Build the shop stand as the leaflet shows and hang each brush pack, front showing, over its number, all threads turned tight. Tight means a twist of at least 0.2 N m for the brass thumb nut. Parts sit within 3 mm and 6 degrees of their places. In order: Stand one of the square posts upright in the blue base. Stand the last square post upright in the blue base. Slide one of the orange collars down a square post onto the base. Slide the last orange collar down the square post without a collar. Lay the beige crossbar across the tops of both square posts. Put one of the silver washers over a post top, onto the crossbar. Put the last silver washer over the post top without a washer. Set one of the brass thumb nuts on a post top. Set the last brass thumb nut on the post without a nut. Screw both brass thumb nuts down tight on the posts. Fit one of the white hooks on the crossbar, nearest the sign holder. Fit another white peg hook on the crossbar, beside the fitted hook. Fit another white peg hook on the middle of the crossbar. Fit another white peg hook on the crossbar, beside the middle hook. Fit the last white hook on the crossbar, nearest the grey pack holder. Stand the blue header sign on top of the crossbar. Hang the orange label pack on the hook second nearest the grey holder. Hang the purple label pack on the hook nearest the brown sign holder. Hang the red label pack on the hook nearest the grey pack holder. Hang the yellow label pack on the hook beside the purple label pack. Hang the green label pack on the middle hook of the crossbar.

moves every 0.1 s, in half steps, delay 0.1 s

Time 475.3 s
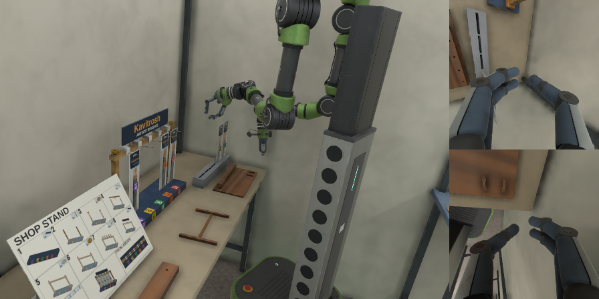C521 R569663683517593532502467594016t500483646i512516647m488516647e634582643 L493612661449584517420446526016t500517645i512484647m488484647e559582564

L554526606481506447500
L556524605479506445500
L551522596481506447500
L544520579484506455500
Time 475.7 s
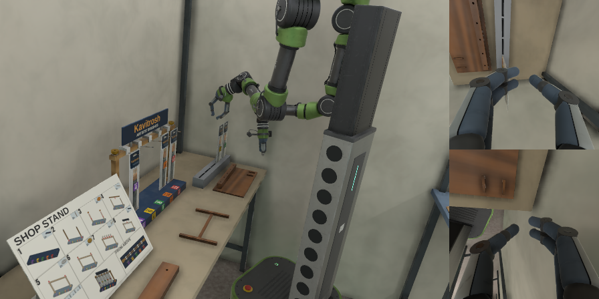C521 R569663683517593532502467595016t500483646i512516647m488516647e634582643 L502617679475597508409474533016t500517645i512484647m488484647e554578585

L534522559489506464500
L523528538493504475500
L513532520496502485500
L507524507
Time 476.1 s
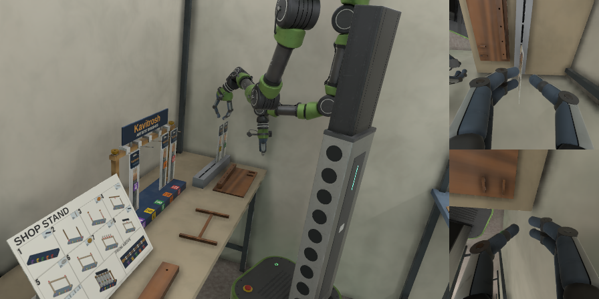C521 R569663683517593532502467595016t500483646i512516647m488516647e634582643 L509621691499600500407499537016t500517645i512484647m488484647e549572600

L504512501
hold
hold
hold
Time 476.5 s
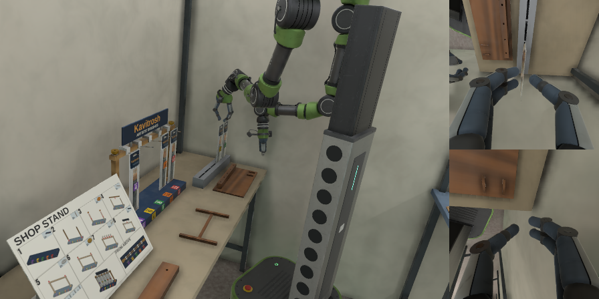C521 R569663683517593532502467595016t500483646i512516647m488516647e634582643 L510625692501600499407501537016t500517645i512484647m488484647e549571602

L499510496
L499522496
L499530496500500498500
L499528496
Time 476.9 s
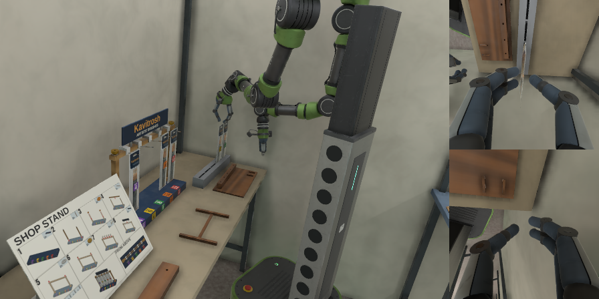C521 R569663683517593532502467595016t500483646i512516647m488516647e634582643 L510627692501600499407501537016t500517645i512484647m488484647e549571602

L501526496
L500524498
hold
L500508498
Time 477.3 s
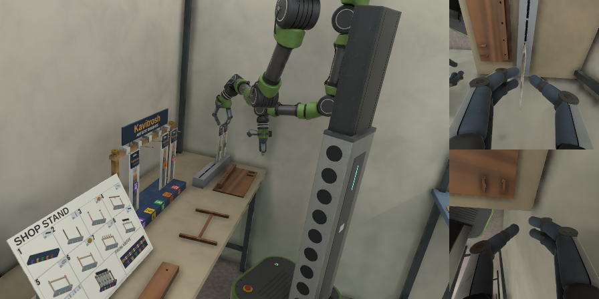C521 R569663683517593532502467595016t500483646i512516647m488516647e634582643 L510632691502600499407502537016t500517645i512484647m488484647e548571602

hold
hold
hold
Lt500495500i500505500m500505500
hold
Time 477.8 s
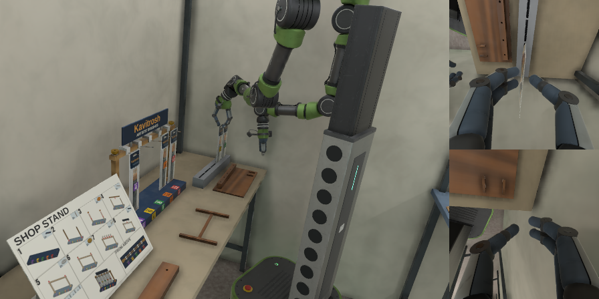C521 R569663683517593532502467595016t500483646i512516647m488516647e634582643 L510632691502600499407502537016t500517645i512484647m488484647e548571602

Li500505500m500505500
Lt500495500i500506500m500506500
Lt500495500i500506500m500505500
Li500506500m500506500
